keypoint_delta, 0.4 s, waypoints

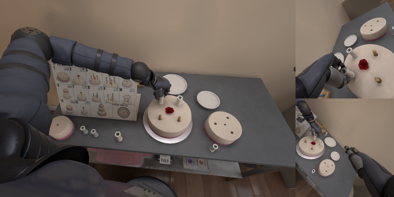R 405 250 172, -1 100 1, -16 -1 99, 29, tips 55 104 74, 27 143 97, 4 154 102, -18 145 98, -40 123 85. L 67 521 404, 0 100 0, -86 0 -50, 11, tips 15 -28 124, 15 -63 125, 6 -45 62, -10 -43 56, -22 -42 51. Base. Head 25 53. Camera 664, 0 80 60, 100 0 0

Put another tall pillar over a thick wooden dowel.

R500500500501500495499500504t500500500i500500500r500500500l500500500 L500509500510500505491500494t501488497i502511497m500500500r500500500l500500500 B500500500
